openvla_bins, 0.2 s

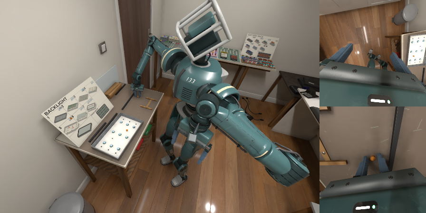R -204 -99 1349, -6 72 69, -99 -13 5, 28. L 102 167 555, -21 82 53, -75 -48 45, 110. Base. Camera 884, 5 -72 -69

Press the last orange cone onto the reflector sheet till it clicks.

128 128 128 128 128 128 64 128 128 128 128 128 128 255 128 128 128
